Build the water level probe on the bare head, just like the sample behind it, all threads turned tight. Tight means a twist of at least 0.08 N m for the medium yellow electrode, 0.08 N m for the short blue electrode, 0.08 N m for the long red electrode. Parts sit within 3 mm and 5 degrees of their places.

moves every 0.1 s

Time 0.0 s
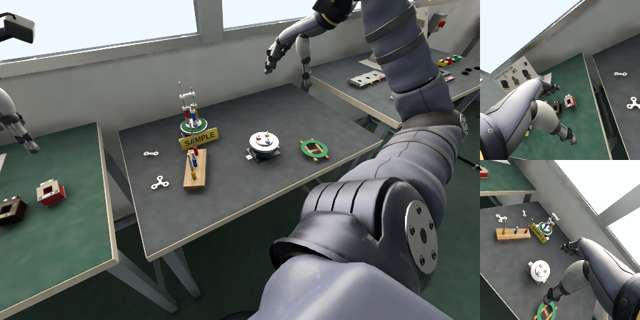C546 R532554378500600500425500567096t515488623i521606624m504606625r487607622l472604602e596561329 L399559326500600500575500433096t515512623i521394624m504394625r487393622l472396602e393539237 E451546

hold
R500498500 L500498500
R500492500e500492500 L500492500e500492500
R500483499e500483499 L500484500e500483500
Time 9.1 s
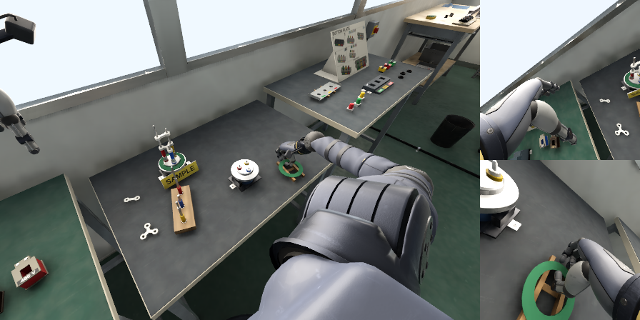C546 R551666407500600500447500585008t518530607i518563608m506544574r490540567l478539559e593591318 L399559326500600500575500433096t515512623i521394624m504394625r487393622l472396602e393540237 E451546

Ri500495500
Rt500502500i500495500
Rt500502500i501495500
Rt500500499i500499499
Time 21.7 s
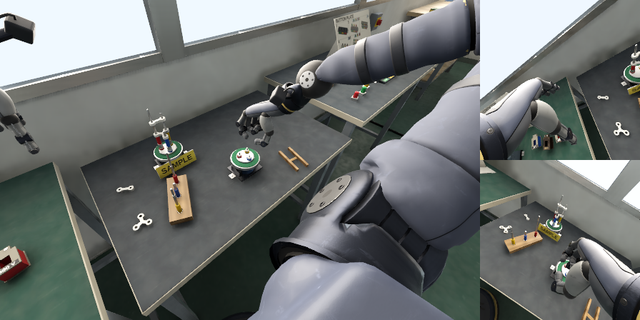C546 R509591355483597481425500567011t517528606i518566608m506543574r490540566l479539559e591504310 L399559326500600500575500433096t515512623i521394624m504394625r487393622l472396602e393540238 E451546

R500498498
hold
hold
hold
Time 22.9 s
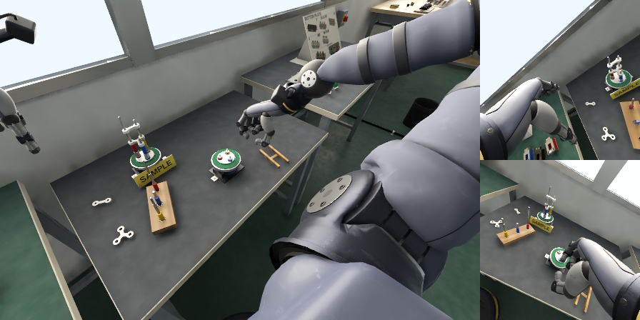C546 R510591355483597481425500566011t517528606i518566608m506543574r490540566l479539559e591504310 L400559326500600500575500433096t515512623i521394624m504394625r487393622l472396602e393540236 E451546

B500500453
L501499500 B500500449
B500500445
L501500500 B501500440
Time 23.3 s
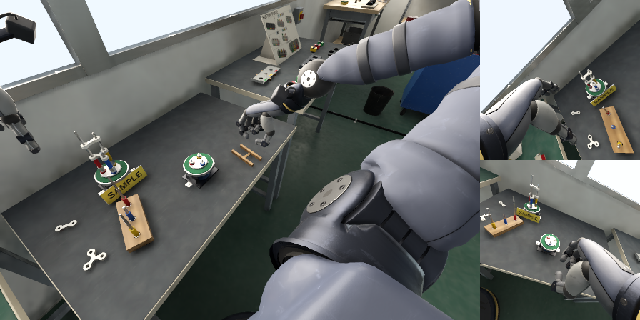C546 R510591355483597481425500566011t517528606i518566608m506543574r490540566l479539559e592504309 L400559326500600500575500433096t515512623i521394624m504394625r487393622l472396602e393540238 E451546

L501500500 B501500436
R501500500 B500500433
B500500429
B500500426
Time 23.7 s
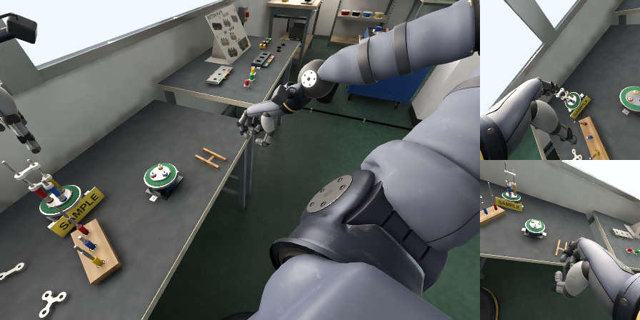C546 R510591355483597481425500566011t517528606i518566608m506543574r490540566l479539559e590504311 L400559326500600500575500433096t515512623i521394624m504394625r487393622l472396602e393540234 E451546

B501500423
B501500421
B500500420
B500500419
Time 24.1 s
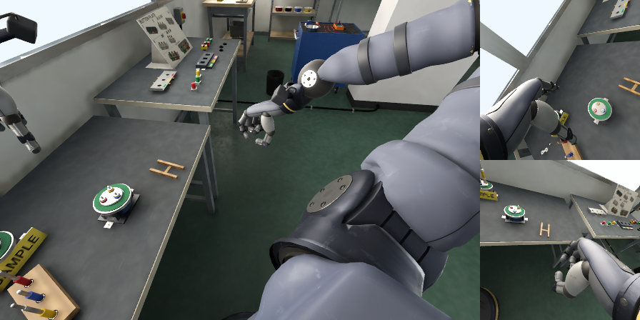C546 R510591355483597481425500566011t517528606i518566608m506543574r490540566l479539559e590504311 L400559326500600500575500433096t515512623i521394624m504394625r487393622l472396602e393540234 E451546

L501499499 B501500417
B501499416
B500499416
L500500500 B500499417
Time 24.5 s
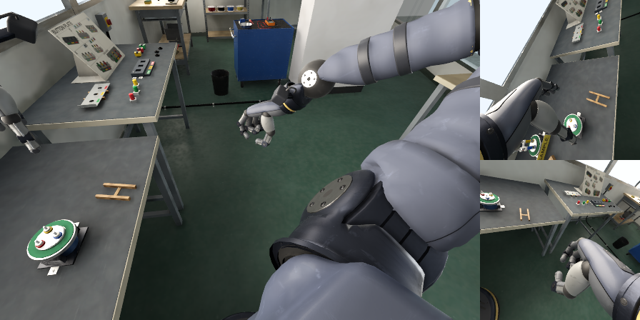C546 R510591355483597481425500566011t517528606i518566608m506543574r490540566l479539559e589504311 L400559326500600500575500433096t515512623i521394624m504394625r487393622l472396602e393540234 E451546

B500499418
B500499419
B501499420
B501499422
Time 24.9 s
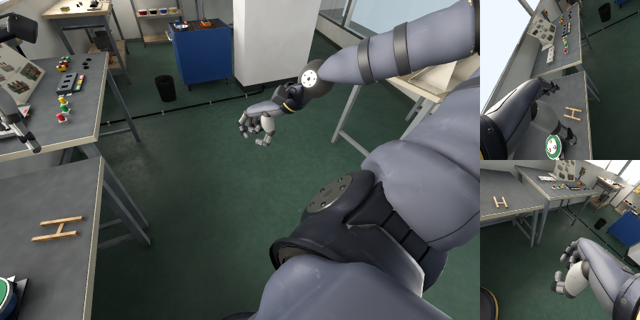C546 R510591355483597481425500566011t517528606i518566608m506543574r490540566l479539559e592504309 L400559326500600500575500433096t515512623i521394624m504394625r487393622l472396602e393540238 E451546

B500499425
B500499427
B500499430
B500499434
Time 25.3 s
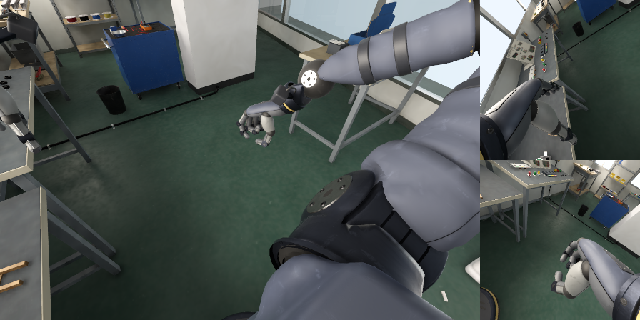C546 R510591355483597481425500566011t517528606i518566608m506543574r490540566l479539559e590504311 L400559326500600500575500433096t515512623i521394624m504394625r487393622l472396602e393540235 E451546

B500499437
L499500499 B500499441
B500499446
B500499451
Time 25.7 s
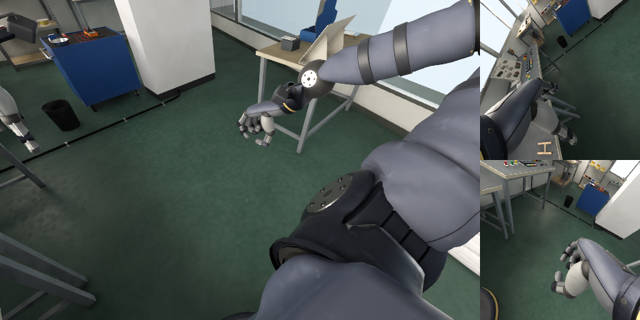C546 R510591355483597481425500566011t517528606i518566608m506543574r490540566l479539559e590504310 L400559326500600500575500433096t515512623i521394624m504394625r487393622l472396602e393540236 E451546

B500499456
L499500499 B500499461
B500499466
R499499500 B499499472
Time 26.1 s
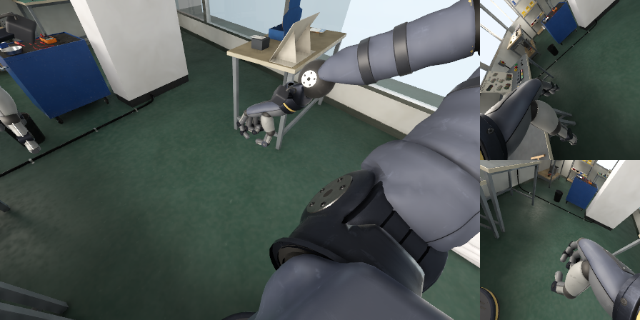C546 R510591355483597481425500566011t517528606i518566608m506543574r490540566l479539559e592504309 L400559326500600500575500433096t515512623i521394624m504394625r487393622l472396602e393540238 E451546

B499499477
R499500499 B500499482
L499500499 B500499488
R498500500
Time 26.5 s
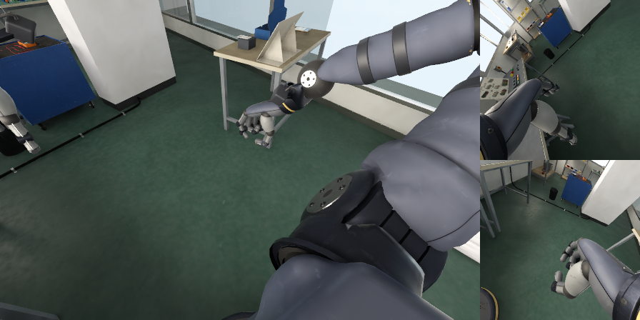C546 R509591355483597481425500566011t517528606i518566608m506543574r490540566l479539559e591504309 L399559326500600500575500434096t515512623i521394624m504394625r487393622l472396602e393540237 E451546

B504499499
B514499500
B526499503
B538499509
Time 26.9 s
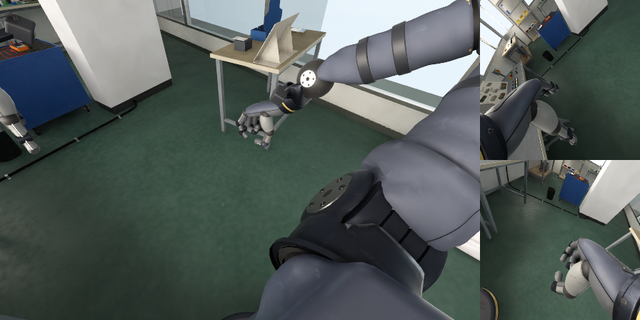C546 R509590356483597481425499566011t517528606i518566608m506543574r490540566l479539559e592504309 L399559326499600500575501433096t515512623i521394624m504394625r487393622l472396602e393540237 E451546

B548500511
B555501512
B560501510
B562501507
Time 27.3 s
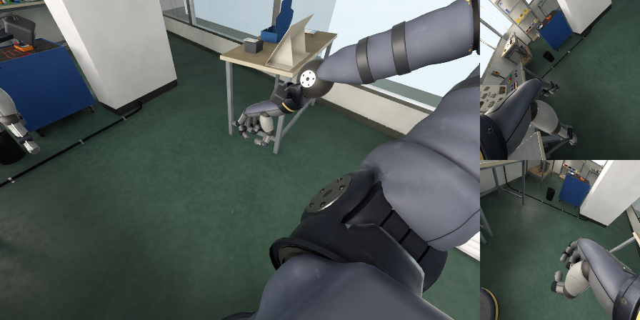C546 R509591355483597481425500566011t517528606i518566608m506543574r490540566l479539559e594504307 L399559326500600500575500433096t515512623i521394624m504394625r487393622l472396602e396540235 E451546

B561501506
B558502506
B552502505
B544502503
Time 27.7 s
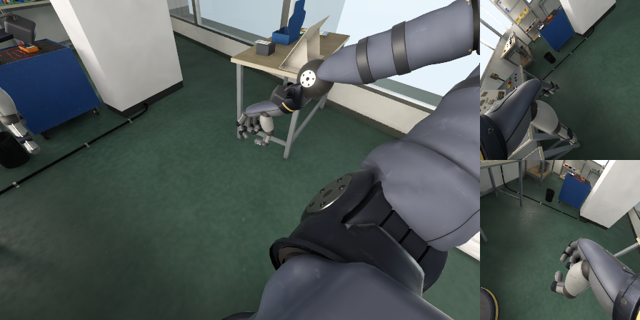C546 R510591355483597481425500566011t517528606i518566608m506543574r490540566l479539559e594504307 L400560326500600500575500433096t515512623i521394624m504394625r487393622l472396602e396540235 E451546

B533502501
R503499498 B522502500
hold
B502502501
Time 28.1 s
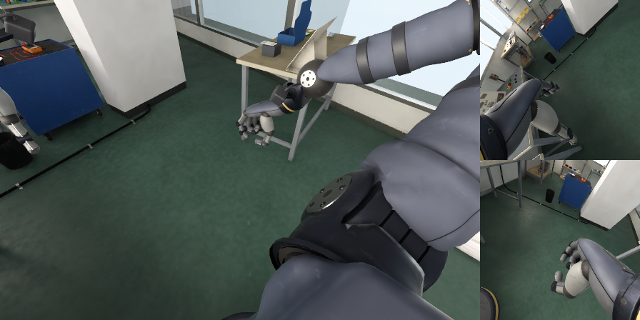C546 R510591355483597481425500566011t517528606i518566608m506543574r490540566l479539559e592504309 L400560326500600500575500433096t515512623i521394624m504394625r487393622l472396602e394540237 E451546

B500502509
B501502518
B502502527
R497500500 L496502500 B503502536
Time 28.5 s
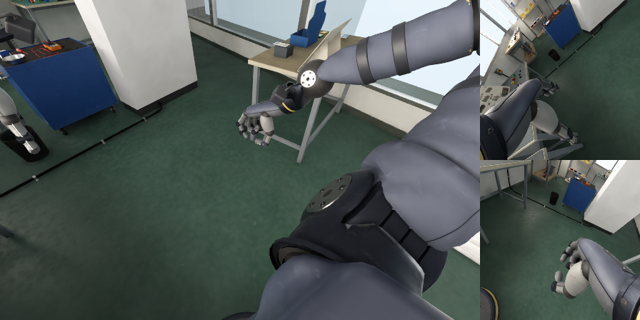C546 R509591355483597481425500566011t517528606i518566608m506543574r490540566l479539559e593504308 L399559326500600500575500433096t515512623i521394624m504394625r487393622l472396602e393540239 E451546

B503502543
R499499499 L500499498 B504502549
B504502556
L499500499 B505502562
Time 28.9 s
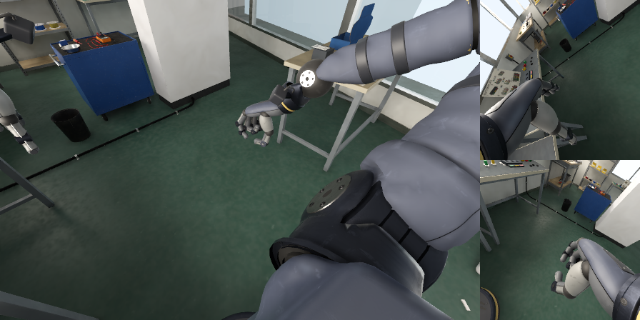C546 R509591355483597481425500566011t517528606i518566608m506543574r490540566l479539559e593504307 L399559326500600500575500433096t515512623i521394624m504394625r487393622l472396602e393540240 E451546

B505502567
B505502570
R499500499 B505502574
B506502577
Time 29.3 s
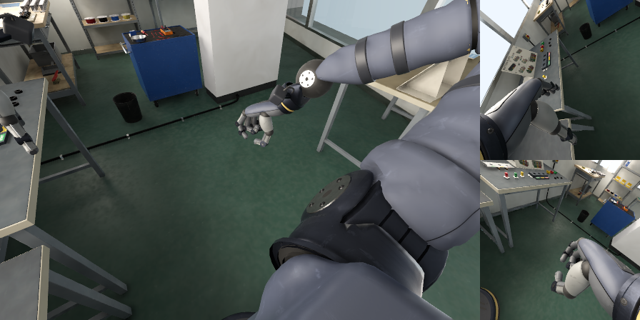C546 R509591355483597481425500566011t517528606i518566608m506543574r490540566l479539559e591504309 L399559325500600500575500433096t515512623i521394624m504394625r487393622l472396602e393540237 E451546

B506502578
L499500499 B506502578
B505502579
L500499499 B505502578
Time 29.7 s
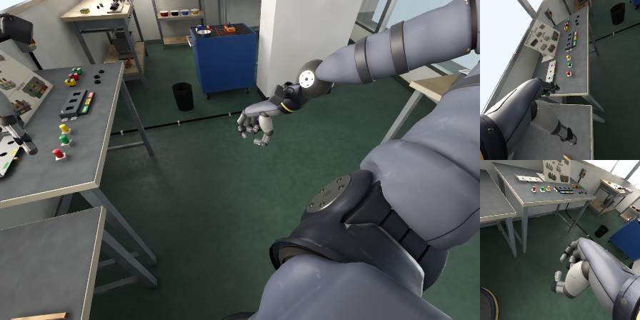C546 R509591355483597481425500566011t517528606i518566608m506543574r490540566l479539559e594503307 L399559325500600500575500433096t515512623i521394624m504394625r487393622l472396602e393540240 E451546

B505502577
B505502574
B505502571
B504502566
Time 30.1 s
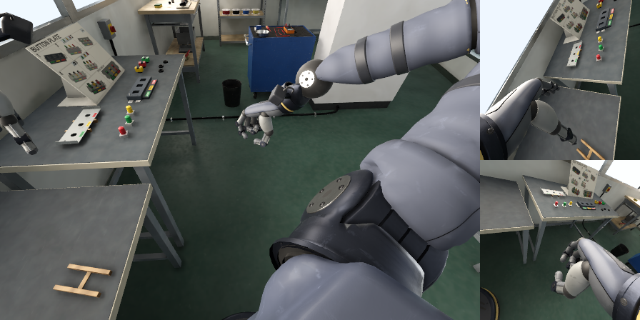C546 R509591355483597481425500566011t517528606i518566608m506543574r490540566l479539559e594503307 L399559325500600500575500433096t515512623i521394624m504394625r487393622l472396602e393540240 E451546

B504502561
B503502556
L501500500 B503502549
R501500500 B502503543
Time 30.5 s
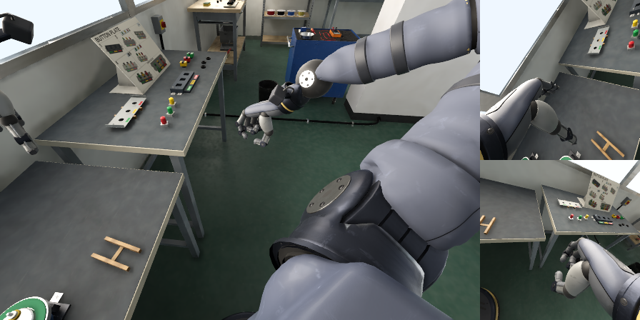C546 R509591355483597481425500566011t517528606i518566608m506543574r490540566l479539559e593504308 L399559326500600500575500433096t515512623i521394624m504394625r487393622l472396602e393540239 E451546

R501500500 B502503535
B501503527
L501499500 B500503518
R502500500 B499503510
